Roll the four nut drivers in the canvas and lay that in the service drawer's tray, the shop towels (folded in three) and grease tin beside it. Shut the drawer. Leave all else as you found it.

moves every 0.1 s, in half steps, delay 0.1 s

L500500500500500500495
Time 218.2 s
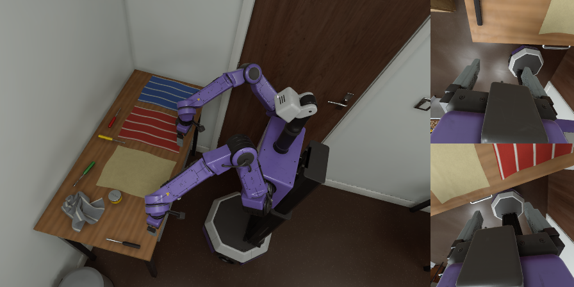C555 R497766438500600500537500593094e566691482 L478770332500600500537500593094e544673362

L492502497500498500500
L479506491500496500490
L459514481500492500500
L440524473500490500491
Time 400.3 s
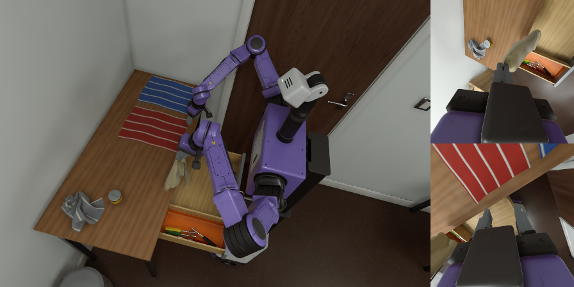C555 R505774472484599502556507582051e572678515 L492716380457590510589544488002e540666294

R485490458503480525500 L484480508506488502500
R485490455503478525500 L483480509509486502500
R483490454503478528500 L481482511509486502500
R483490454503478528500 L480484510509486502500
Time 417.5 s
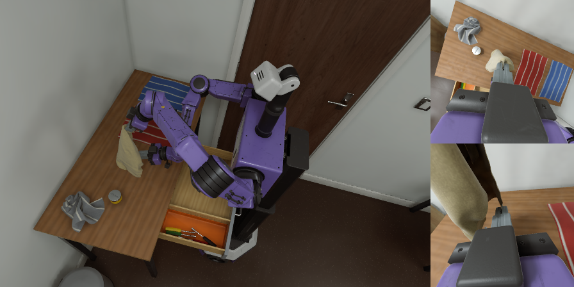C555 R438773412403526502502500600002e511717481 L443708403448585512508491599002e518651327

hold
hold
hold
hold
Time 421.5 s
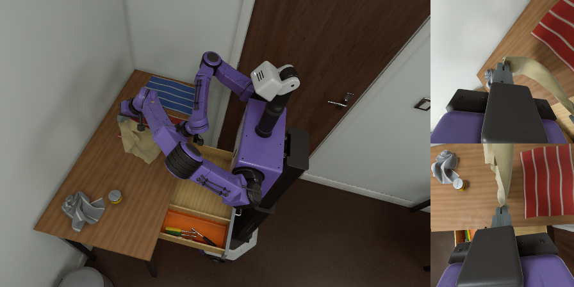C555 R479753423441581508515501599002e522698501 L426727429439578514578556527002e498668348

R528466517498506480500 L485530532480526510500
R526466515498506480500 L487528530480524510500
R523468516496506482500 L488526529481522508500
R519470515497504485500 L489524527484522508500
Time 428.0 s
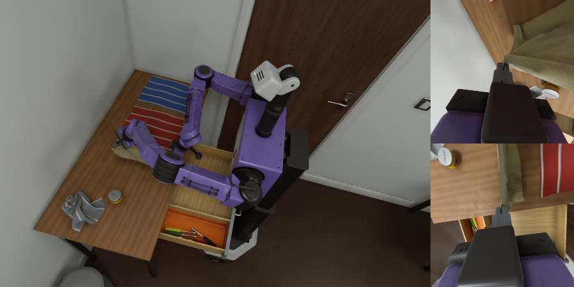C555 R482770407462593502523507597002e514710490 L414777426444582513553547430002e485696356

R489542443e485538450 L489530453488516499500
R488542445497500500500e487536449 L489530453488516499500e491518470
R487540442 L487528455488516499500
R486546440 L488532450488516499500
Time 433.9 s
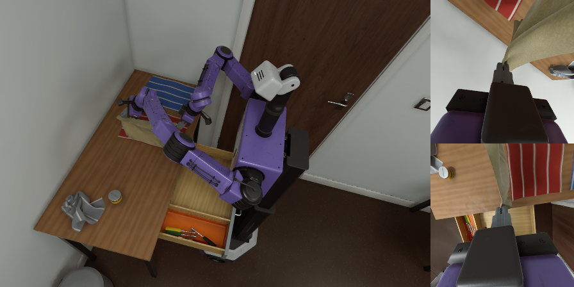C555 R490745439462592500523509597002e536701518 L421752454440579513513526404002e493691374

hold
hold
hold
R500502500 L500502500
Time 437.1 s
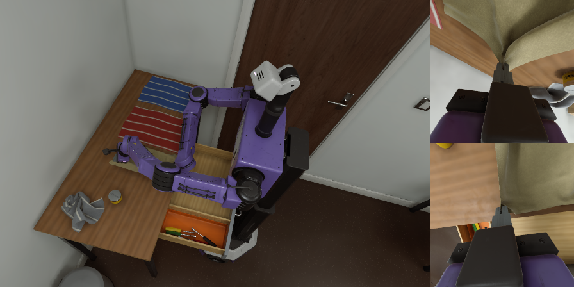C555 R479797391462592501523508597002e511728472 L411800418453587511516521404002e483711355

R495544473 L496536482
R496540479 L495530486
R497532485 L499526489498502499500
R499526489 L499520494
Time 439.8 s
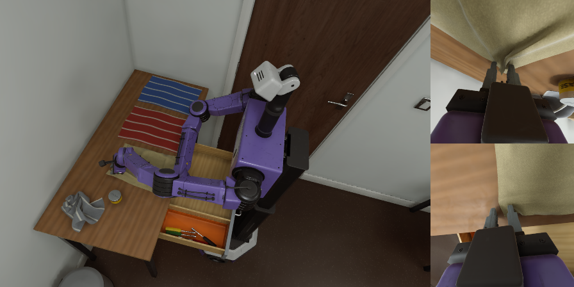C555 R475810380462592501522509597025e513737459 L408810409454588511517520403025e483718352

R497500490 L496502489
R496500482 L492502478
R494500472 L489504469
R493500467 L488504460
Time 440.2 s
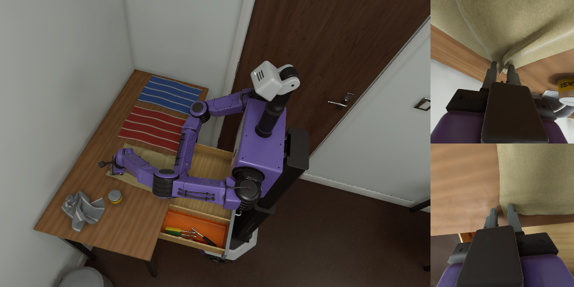C555 R474810378462592501522509597025e514737457 L407810407454588511516520403025e483718351

R493500464 L488506457e498504470
R493500467 L488506460e498508470
R494500472 L488504463
R493500477 L492504465
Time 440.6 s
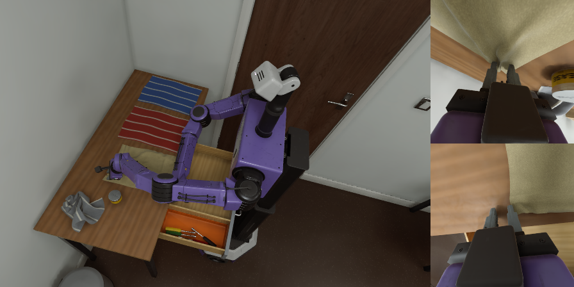C555 R473810372462592501522508597025e514737450 L405810400454588511517520403025e483718346

R494498478 L492504468
R495496483 L492502471
R499494489500500500503 L494498475500500500503
R500486497 L497488478
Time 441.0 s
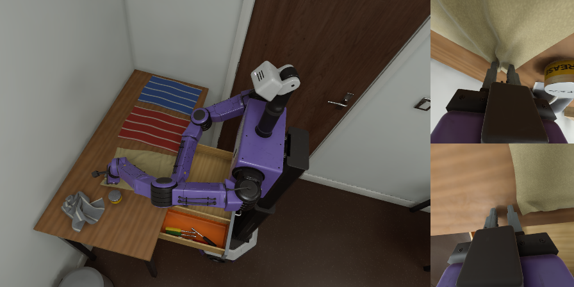C555 R472810368462592501522508597025e515737446 L403810395454588511517520403025e483717342

R502476501499500502503e495494509 L500476480
R503462505e492488517 L505464484
R504456508 L508454486
R506454512 L511452489
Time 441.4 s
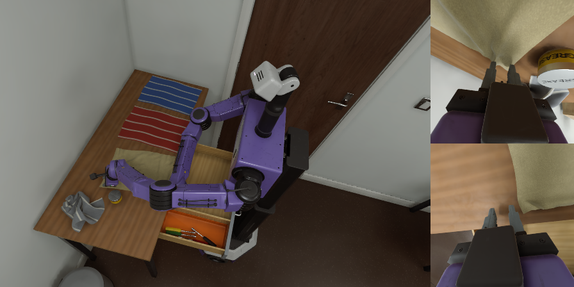C555 R472806368462592500522509597029e515736447 L403806391454588511517520403028e482714338

R509456515 L513450490
R515456527 L517452491e506462469
R519456538 L523450490e509460466
R525456553 L529448489e510460465
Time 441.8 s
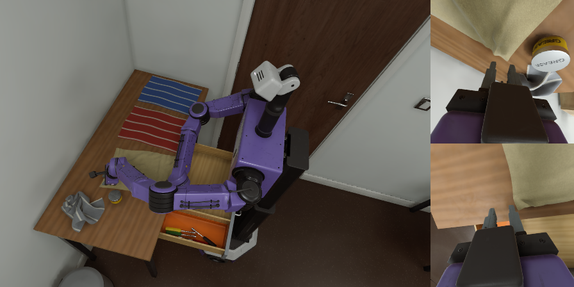C555 R474798371461592500522509597029e512731451 L406798389454588511517520403028e483706333

R530454562 L534448489e513456464
R533456569 L534450489e514458465
R531462567 L535454492e513464470
R525472553 L526464493
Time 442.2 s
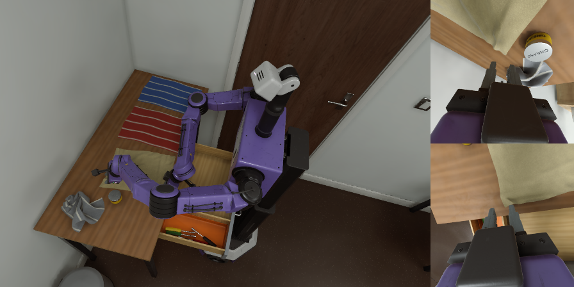C555 R479789381461592500522510597029e510726463 L411788387454588511516520403028e485698326

R516482535 L518476496
R509492517 L510488497
hold
R500498503
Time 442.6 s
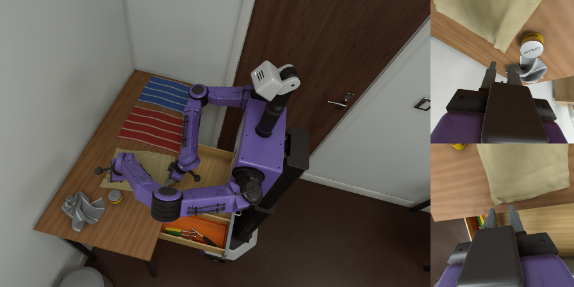C555 R482785388461592500522509597029e510723471 L415783386454588511516520403028e487694323

hold
hold
hold
R499500507500504497500 L508500496498500499500
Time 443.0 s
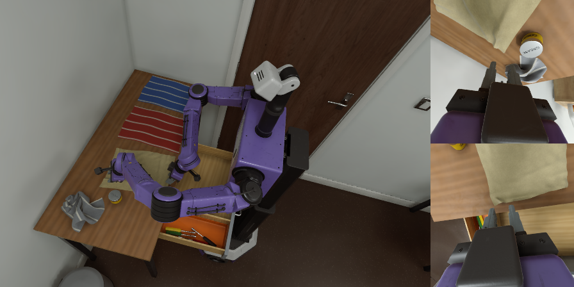C555 R482785389461592500522509597029e510723471 L415783386454588511517520403028e487694323

R500500516500508497503 L517500491498502499500
R502498530497516495500 L534500479497506498500
R505494542494522495500 L552500469495508496497
R504492556491528493500e512510553 L572502460492510494500e525482449
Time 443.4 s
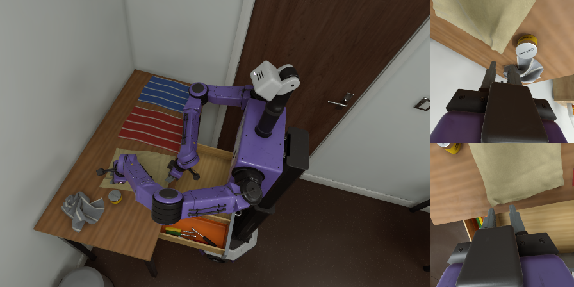C555 R482785392463593501528510595032e511723473 L419783383455589510515519403028e488693321

R504492566492534491503e516512558 L583502456492510491500e529484444
R505494572491536488500 L589506451490512490500e534488437
R506494571491538488500 L591506452491512488497e535490439
R506496571492538491500 L591508452491512488500
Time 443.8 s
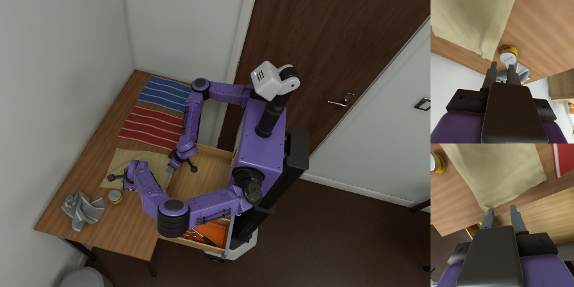C555 R483784404469595503548513587035e513725484 L434783375460591509509514401022e493690311

R507496569492538491504 L591506455494510488500
R507498569493538489500 L593508453493510487500
R508498567493538489500 L594508454493508487497e542502446
R507498566493538489500 L593510456493508487500e543510445
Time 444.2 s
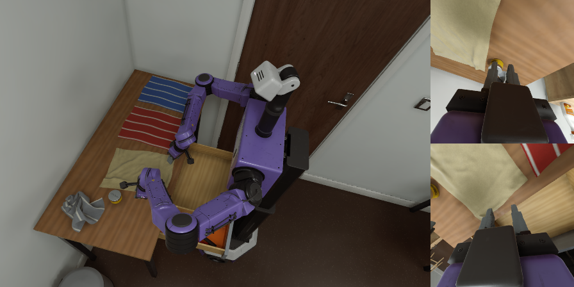C555 R484783417476597504568514572039e518726494 L450785367467594508503509400019e500689300

R508500565493538492503 L593514456494508485500e545516446
R508500565493538492500 L596518456494508485500e546520447
R509502563495538491500 L599522455494506482500e548526449
R509500563495540491500 L599528455494506482500
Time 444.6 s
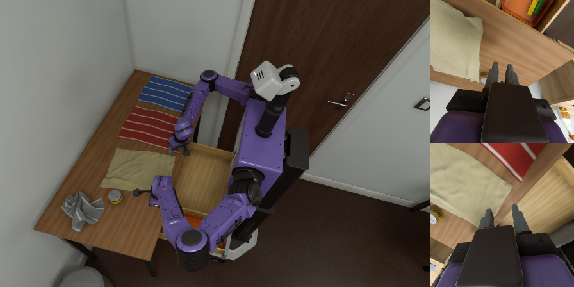C555 R486783428482598505584513553042e524727504 L467787359475597506499506400019e509691290

R509502563495538491503 L596532458494506482497
R508502562495538491500 L592536460494506482500
R509504560495538491500 L590540463494506482500e547550463
R509504560495540491500 L584544467495506483500e546554467
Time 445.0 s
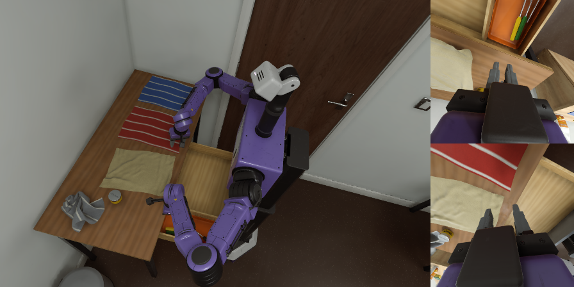C555 R487783440489599504595509531045e531728512 L485793351486599504495503400016e518698281

R510506559495538491503 L579550470495504486497
R508504557495538491500e542510530 L571558474495504486500
R510506556495538491500 L566568478495504486500
R509506550496536492500 L556570480496504489500
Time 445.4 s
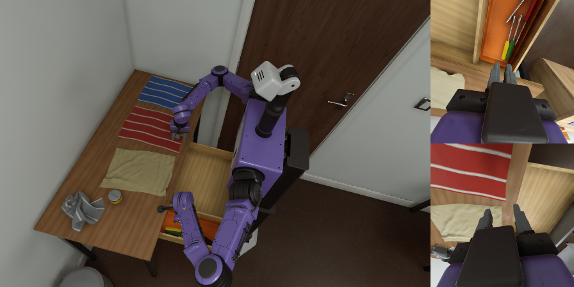C555 R489784450496600502600504506048e538730518 L498802346494600502493501400013e525706276

R507508543498530493500 L545566485497502490500e472506513
R505506532498522496500 L530552491e475510513
R504504521500514497500 L519534495e479504511
L511518499e488500506
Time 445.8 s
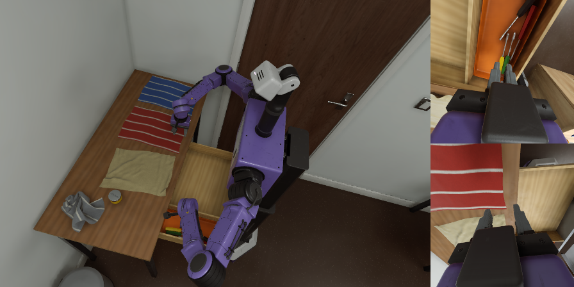C555 R490785458500600500599500488048e544731522 L506814344500600500491500400013e520707278

Le496500502
hold
hold
hold
L500514497
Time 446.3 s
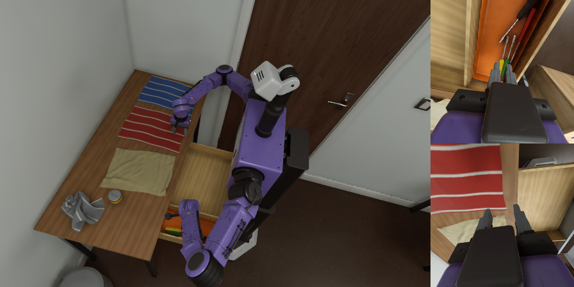C555 R491785458500600501599500487048e545731522 L507815344500600500491500400013e519708279

L501532498
L504548498
L506558499
L507562498500502500500
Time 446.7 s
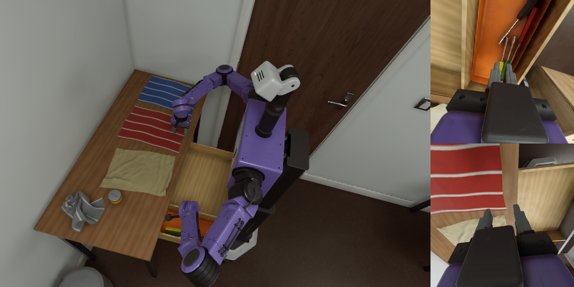C555 R491785458500600501599500487048e545731522 L507820343500600500491500400013e514708282

Re502500501 L507562498e463530527
Re500498500 L506554499e472532523
L506546499501500498500e480528520
L503528500
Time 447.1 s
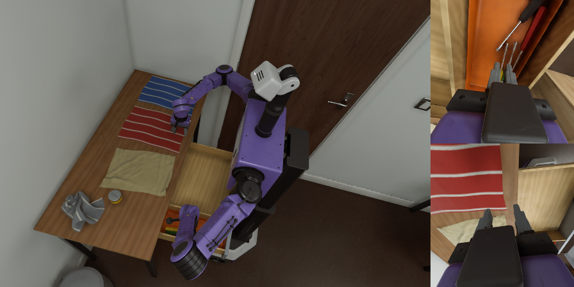C555 R491785458500600501599500487048e545731522 L508831343500600499491499400013e507713288

hold
hold
hold
L502502501
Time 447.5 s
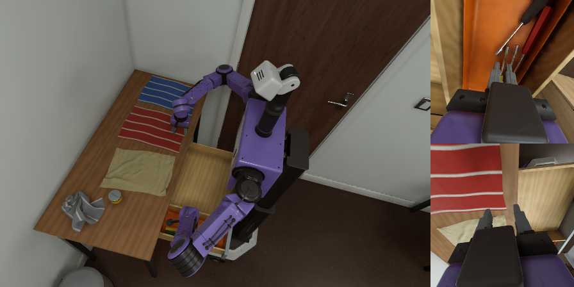C555 R491785458500600501599500487048e545730522 L509835343501600500491500400013e505715289

L500508500
L500512500
L500514500
L502512501500500503500
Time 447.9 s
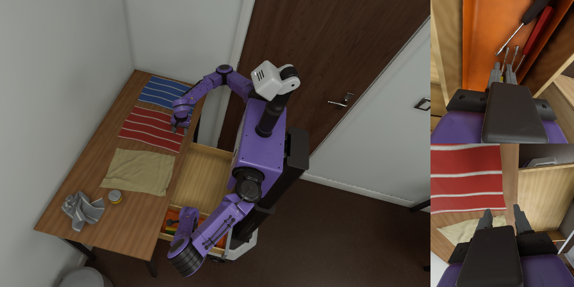C555 R491785458500600501599500487048e545730522 L509836343501600500491500400013e505716290

L500512500
L501512498
L500514500
L500514500
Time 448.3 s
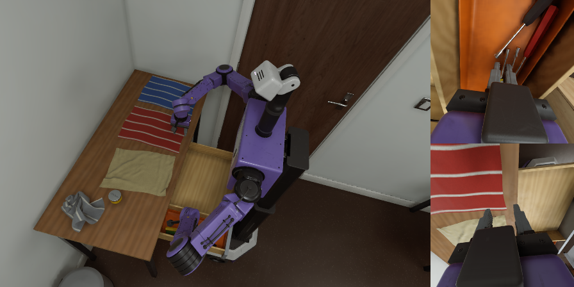C555 R491785458500600501599500487048e545730522 L509838343500600500491500400013e504718291

L502512501
L500508500
hold
hold
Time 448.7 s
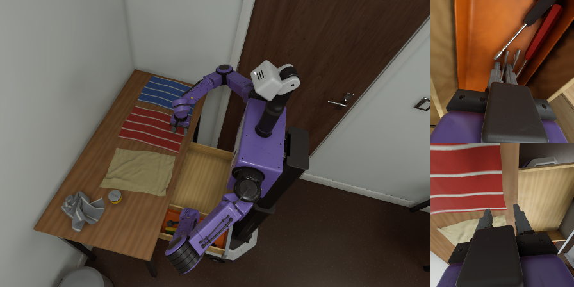C555 R491785458500600501599500487048e545730522 L509840343500600500491500400013e503719292

hold
L500500500500500500495
hold
L500500500500500500497
hold
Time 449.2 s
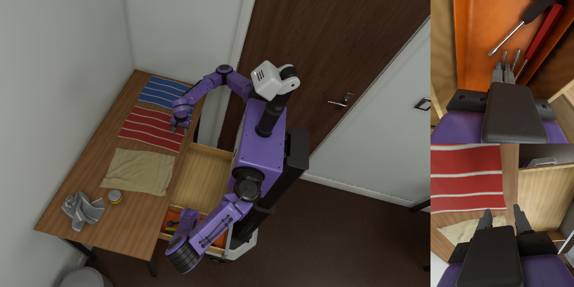C555 R491785458500600501599500487048e545730522 L509841343500600500491500400007e503719292

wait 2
R500496500 L500496500
R500486500e502490501 L500486500e502488497
R500476500e502478501 L500476500e502478497
R500474500e502474501 L502474501e501474498
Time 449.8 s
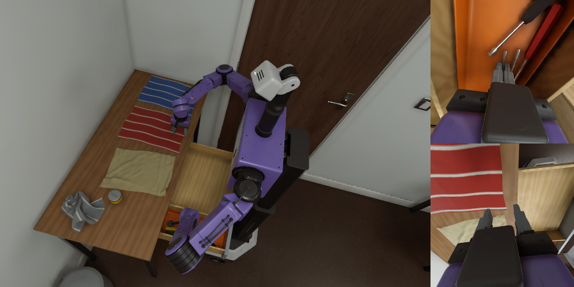C555 R491784458500600501599500487048e545730522 L509840343500600500491500400005e503719292

R502484501 L502484501e499484502
hold
hold
hold
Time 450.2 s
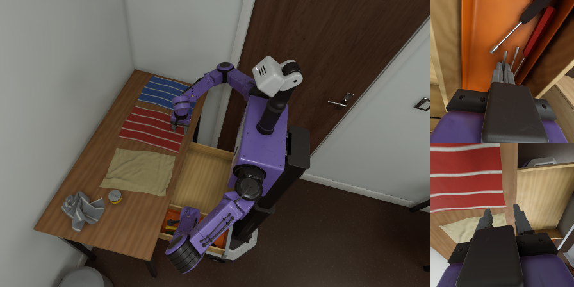C555 R491781459500600501599500487048e545726522 L509837343500600500491500400005e503715292

hold
hold
L501494498
L502486501
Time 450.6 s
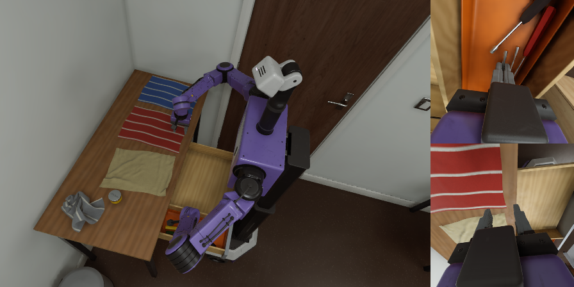C555 R491781459500600501599500487048e545726522 L509836343500600500491500400005e503715292

L502474501
L505464504
L506450502500498497500
L505436507
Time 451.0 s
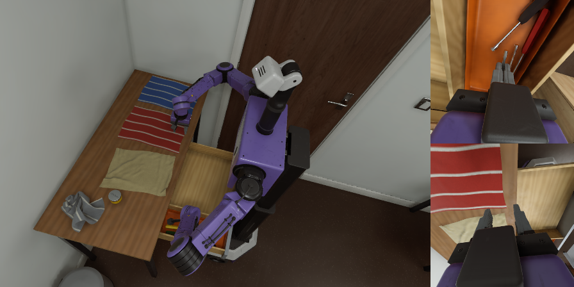C555 R491781459500600501599500487048e545726522 L510832343500600500491500400005e505713290

L504420511498496493500e531460473
L505412517497494490500
L504408521496490489500
L502414524496486489500
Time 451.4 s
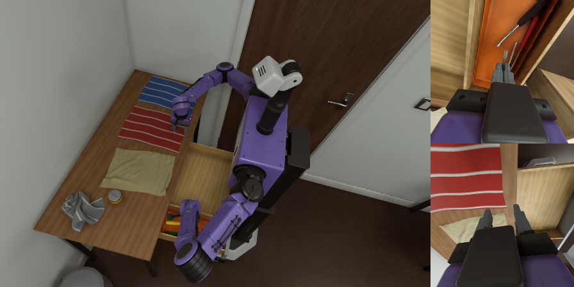C555 R491781459500600501599500487048e545726522 L510817345504600500494500400005e510706285

L493426532496482492500
L482440539497476495500
L468454551497470498500
L457462558496464499500
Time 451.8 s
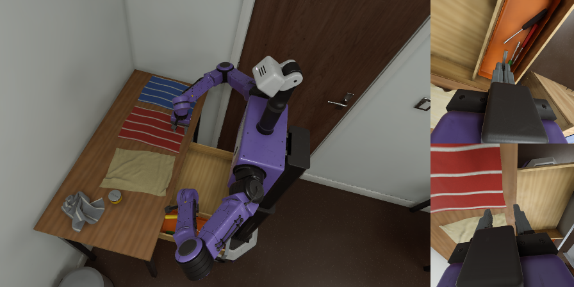C555 R491781459500600501599500487048e545726522 L508804351508600498506498400005e510699285

L451470563497462500500e446474562
L449478565499462502500e452480561
L452484564499462502500e456486559
L452488561500464503500
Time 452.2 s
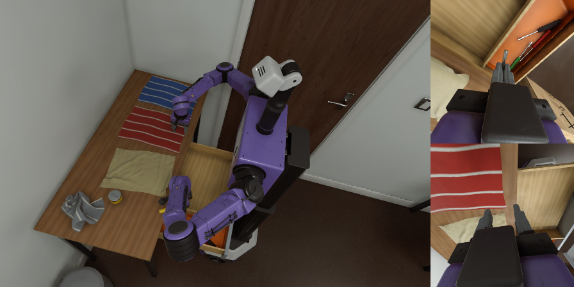C555 R491781459500600501599500487048e545726522 L500799363508600498530496405005e500693296

L452490561499464504500
L449492562501466506500
L449494562499466507500
L448494561501466508500e475498551
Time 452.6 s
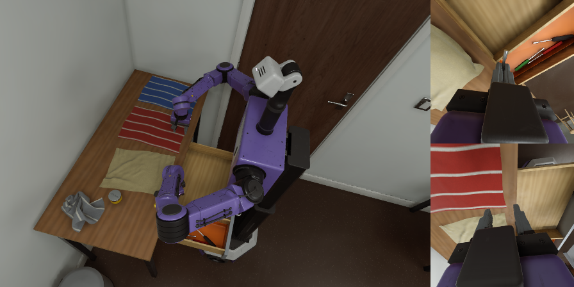C555 R491781459500600501599500487048e545726522 L491797374506600499550496414005e493690308

L446494562501464508500
L445494561502464507500
L446496562501464506500
L445498561501466506500
